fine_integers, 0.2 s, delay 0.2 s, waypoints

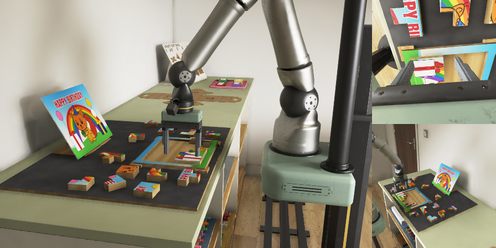R 371 187 862, 0 0 -100, 100 0 0, 82. Camera 124 1250 1242, 21 -94 -26, -98 -22 0
37141,18714,86232,22160,22224,9,8209

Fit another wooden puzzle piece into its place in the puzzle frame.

45767,23529,86542,22106,22259,-3,6310
